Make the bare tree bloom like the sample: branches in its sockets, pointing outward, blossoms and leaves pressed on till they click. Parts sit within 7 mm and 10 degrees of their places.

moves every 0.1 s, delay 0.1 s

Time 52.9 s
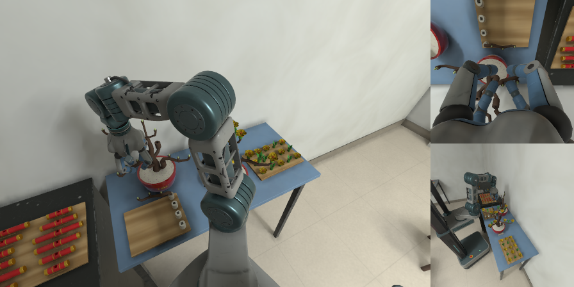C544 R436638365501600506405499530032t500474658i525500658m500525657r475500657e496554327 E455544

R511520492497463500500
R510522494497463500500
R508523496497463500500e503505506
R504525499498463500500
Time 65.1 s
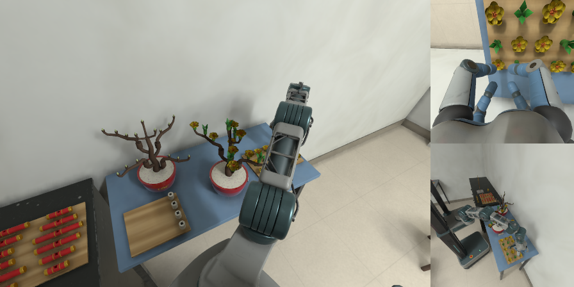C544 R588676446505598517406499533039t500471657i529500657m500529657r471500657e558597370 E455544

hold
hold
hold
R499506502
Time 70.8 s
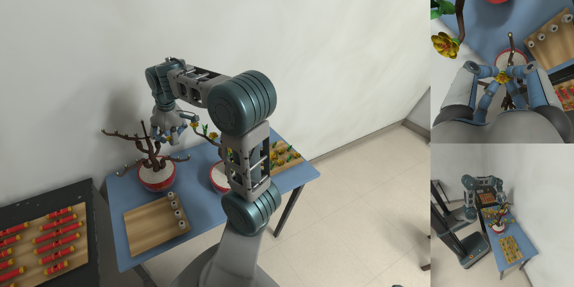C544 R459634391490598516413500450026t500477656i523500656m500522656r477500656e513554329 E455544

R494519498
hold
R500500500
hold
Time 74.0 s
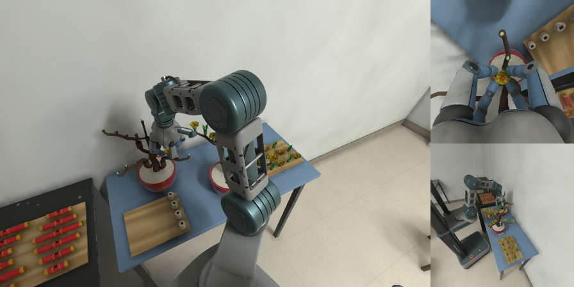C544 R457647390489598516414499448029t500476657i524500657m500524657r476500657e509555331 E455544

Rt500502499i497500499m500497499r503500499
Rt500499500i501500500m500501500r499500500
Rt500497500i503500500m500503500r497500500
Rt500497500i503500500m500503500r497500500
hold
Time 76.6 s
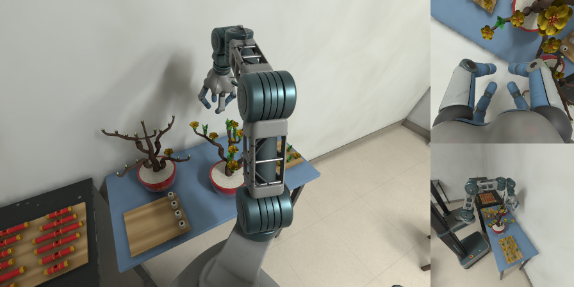C544 R506617424490597521402494479040t500470657i530500657m500529657r470500657e527558340 E455544

R549521517497509500500t500502499i496500499m500497499r503500499
R548522517498508500500t500498501i502500501m500503501r497500501
R548522516499508500500t500502500i497500500m500497500r503500500e520514517
R548523515499509500500t500505499i493500498m500493498r507500498e521516517
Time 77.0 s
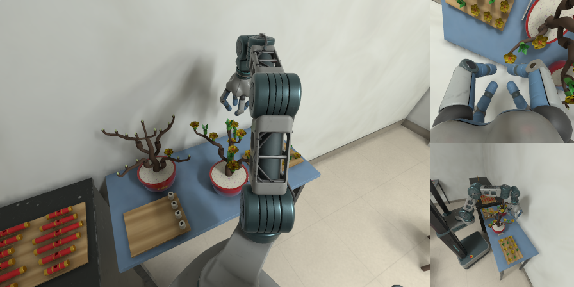C544 R527626431492598518401494491037t500471657i527500656m500527656r472500656e533562348 E455544

R548524514499509500500t500508497i489500496m500489496r511500496
R548525513499508499500t500500501i500500501m500500501r500500501
R547526512500508499500t500496502i506500503m500506503r494500503
R547527510501508500500r493500503
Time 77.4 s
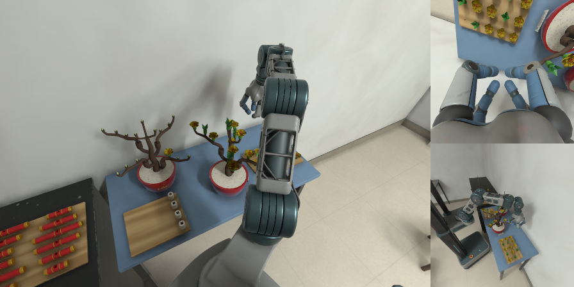C544 R547636437494599516400494503025t500476655i521500655m500520654r479500654e542569355 E455544

R547528508500508500500
R546530505498507500500r499500500
R544532502497507500500
R544534499496507500500
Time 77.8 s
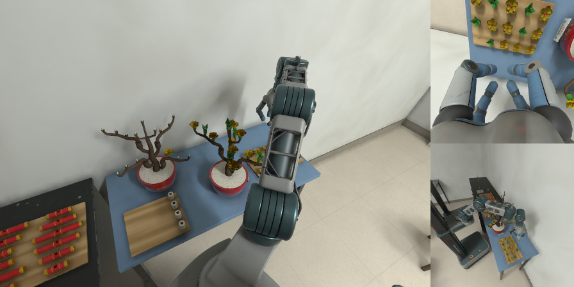C544 R567648440496599515401493515036t500472657i527500658m500527658r473500657e551578361 E455544

R542535495496507501500
R539537493496506501500
R537539493497506500500
R535539494498506500500t500501500
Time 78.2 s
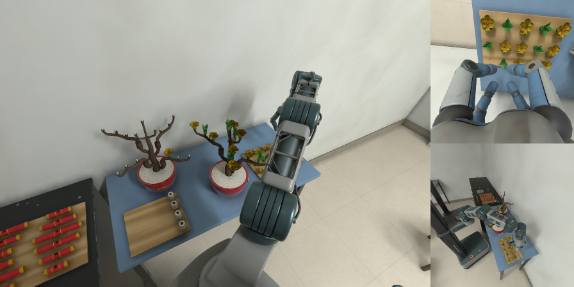C544 R585663438495599509403493524036t500472657i527500658m500527658r473500657e560591366 E455544

R527536496499504500500
R518531498500502499500
R508518501501501499500
hold
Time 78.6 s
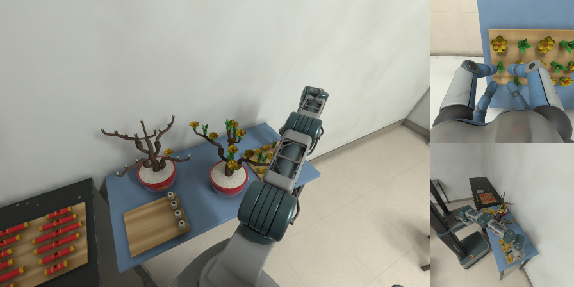C544 R596679435496600507405494530035t500473657i527500658m500527658r473500657e566604367 E455544

hold
hold
R500500500
hold
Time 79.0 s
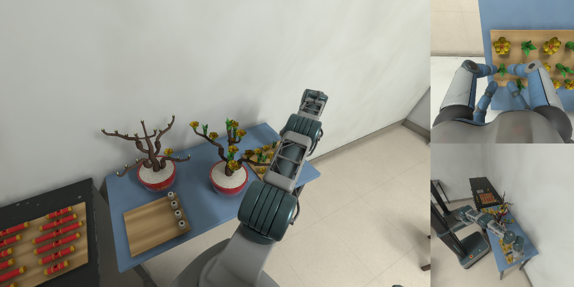C544 R597680436496600508405494531035t500473657i527500658m500527658r473500657e567605368 E455544

R500504500
R500511500
R500517500
R500519500
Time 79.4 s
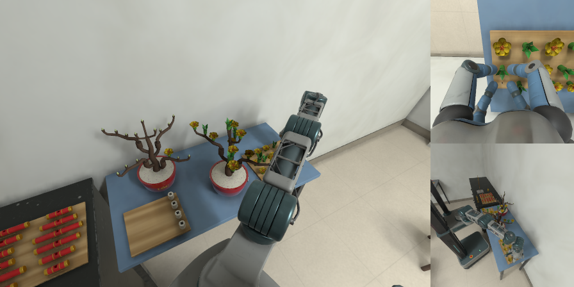C544 R597683436496600508405494531035t500473657i527500658m500527658r473500657e567606368 E455544

R500519500
R500517500
R500512500
hold
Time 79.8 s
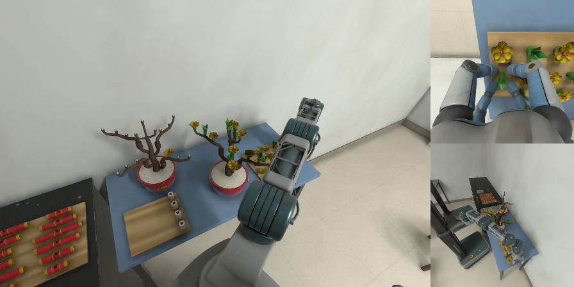C544 R597691436496600508405494531035t500473657i527500658m500527658r473500657e567610368 E455544

hold
Rt500499500
Rt500505500i495500500m500495500r504500500
R500502501500500500500
Rt500505500i495500500m500494500r504500500
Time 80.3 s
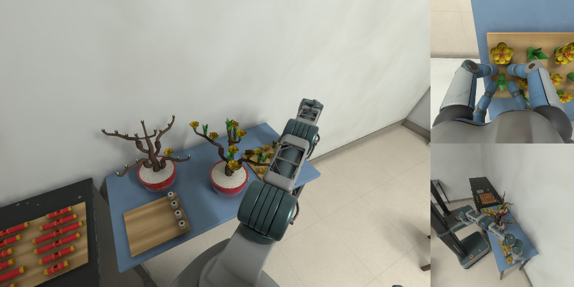C544 R597691436496600508405494531034t500474657i527500658m500527658r473500657e567611369 E455544

Rt500505500i495500500m500494500r504500500
Rt500505500i495500500m500494500r504500500
Rt500505500i495500500m500494500r504500500
R499501500t500505500i495500500m500494500r504500500
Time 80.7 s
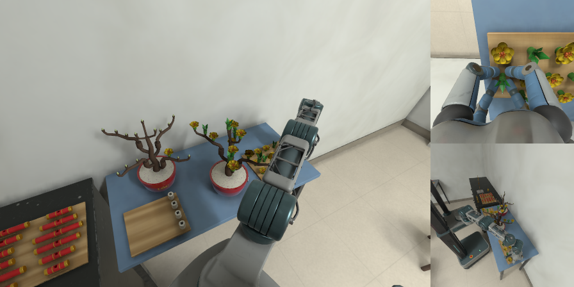C544 R598691436496600508405494531019t500481657i520500657m500519658r478500657e567611369 E455544

Rt500505500i495500500m500494499r504500500
Rt500503500i495500500m500497499r504500500
Rt500499500i495500500m500499499r504500500
Ri501500500r502500500
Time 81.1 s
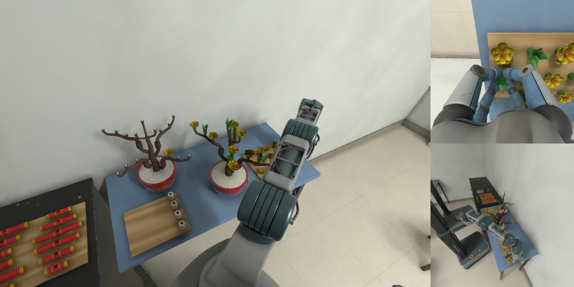C544 R598691436496600508405494531011t500485658i515500658m500515658r483500657e567611369 E455544

Rt500505498i496500498m500493497r504500498
Rt500508497i492500496m500488495r508500496
Rt500510495i488500493m500486493r512500493
R499497501t500509496r511500494
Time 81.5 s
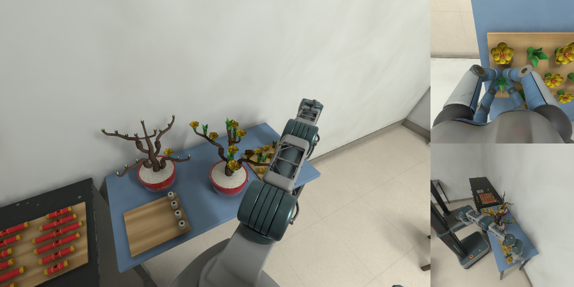C544 R597691436496600508405494531010t500486657i514500657m500514658r484500657e567611369 E455544

R499490500t500508496
R497480499i489500494
R492473497500499500500e499474494
R483467495500498500500
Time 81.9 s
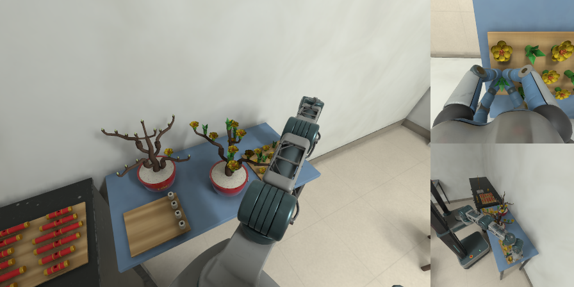C544 R597687436496600508405494531008t500487657i513500657m500514657r485500657e566607368 E455544

R475461494499497500500
R468458496499496500500
R464459497499496500500
R463460497500495501500
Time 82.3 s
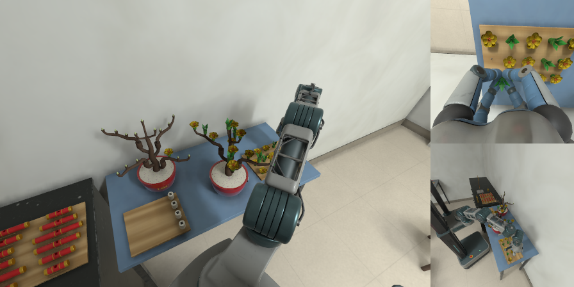C544 R587672434496600508404494527007t500487657i513500657m500513657r485500656e562591365 E455544

R462460497500495501500
R462460497500495500500
R461461497500495500500
R461462497501494500500
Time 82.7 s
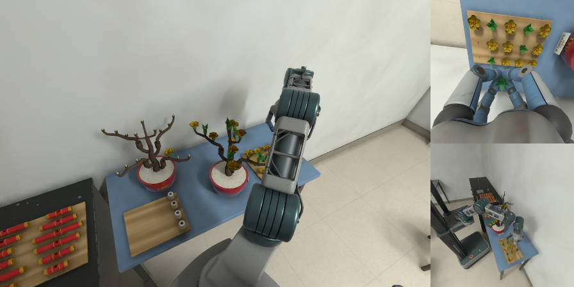C544 R571655433496600508402494520007t500487657i513500657m500513657r485500656e553578360 E455544

R460463495503494500500
R459464494505495500500e484477478
R459464492505495500500
R460466490505494500500
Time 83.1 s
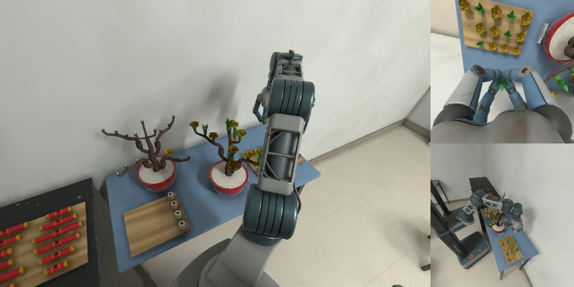C544 R554639431496599512401494512007t500487657i513500657m500513657r485500656e544568353 E455544

R457469489505494500500
R456470487504494501500
R456471485504494501500
R456474483503494501500
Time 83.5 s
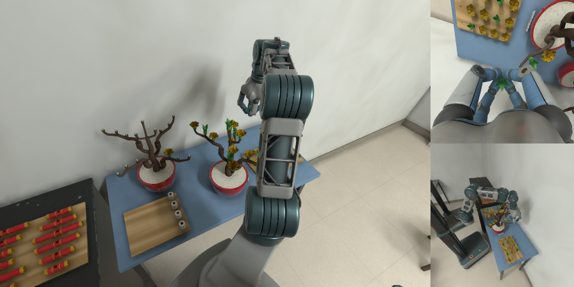C544 R537625427495598520400494503007t500487657i513500657m500513657r485500656e537560343 E455544

R455476481502494501500
R455479478502494502500
R456482476501494502500
R455485474499494501500
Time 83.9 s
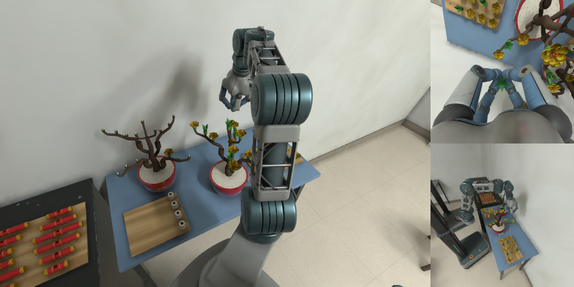C544 R518615419492597524400493494007t500487657i513500657m500513657r485500656e531555333 E455544

R454488474498494501500
R454493473498494501500e494498490
R455497471497494501500
R456504471495494500500
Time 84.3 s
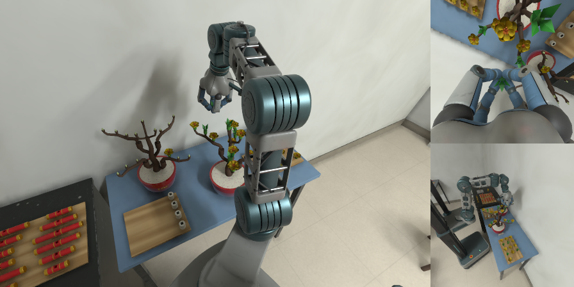C544 R498610408488597522401491486007t500487657i513500657m500513657r485500656e527553326 E455544

R456513472493494498500
R460523472492495497500
R467532473491495496500
R472538476493495497500
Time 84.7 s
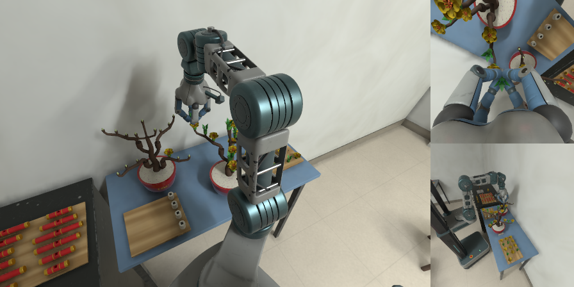C544 R480615396489599512403492479007t500487657i513500657m500513657r485500656e522553325 E455544

R474541479495496498500
R478539483498497499500
R483535488499497500500
R490525494500498500500
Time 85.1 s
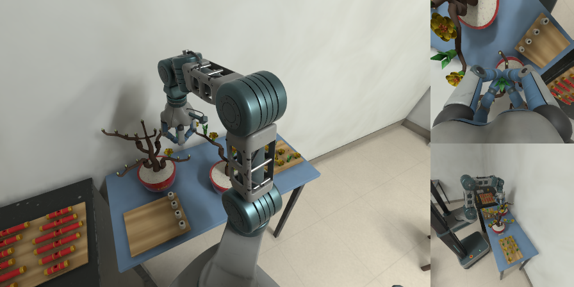C544 R469631387493600504404494474007t500487657i513500657m500513657r485500656e516553328 E455544

R496511498
hold
hold
hold
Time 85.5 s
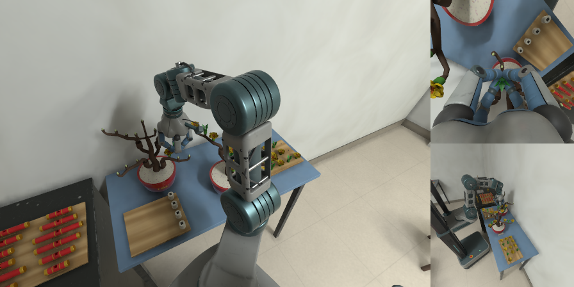C544 R466638385493600504404494472007t500487657i513500657m500513657r485500656e515554329 E455544

R500505500
R501510500
R501513500
R500513500
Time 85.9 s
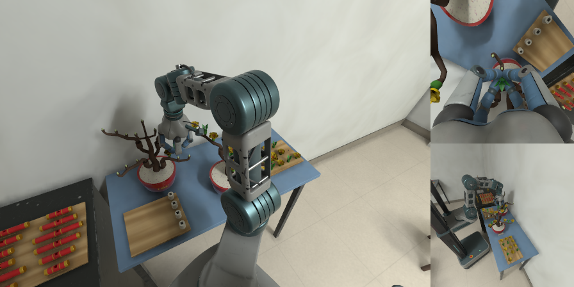C544 R466641385493600504404494472007t500487657i513500657m500513657r485500656e514554329 E455544

R500513500
R500512500
R500511500
R500510500
